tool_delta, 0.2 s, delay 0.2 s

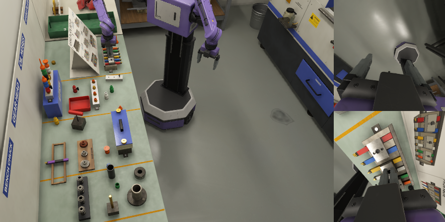R -315 1275 1577, 0 100 0, -100 0 3, 8. L 299 1105 1303, 0 100 0, -85 0 52, 94. Base. Camera 1351, 4 76 64, 100 -6 0

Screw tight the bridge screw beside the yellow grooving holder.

R501500500500500503492 L500500500 B500500500
